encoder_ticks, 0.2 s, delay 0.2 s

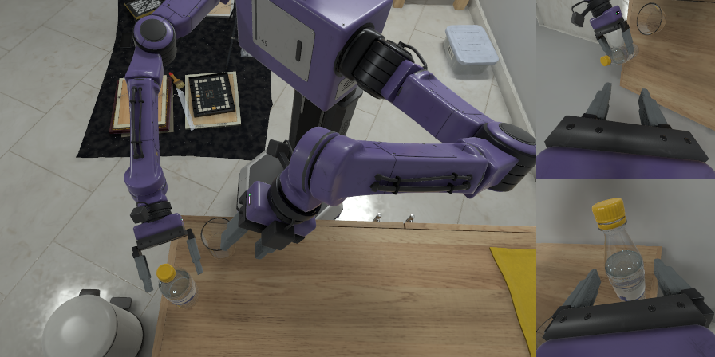R joints 84 -6 70 47 9 -16 94, 649 228 122, 37 87 -31, 92 -39 0, 94. L joints 132 74 73 104 75 94 -132, 537 332 330, 47 -22 -86, -58 65 -48, 49. Torso joints 760. Camera 640 480 860, -35 -34 -87, -73 69 2
3006,1984,2849,2587,2149,1871,3112,94,3547,2887,2874,3233,2906,3114,544,49,760

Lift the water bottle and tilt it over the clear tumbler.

2947,1842,2836,2343,2167,1770,3144,94,3547,2886,2874,3232,2906,3113,544,49,760
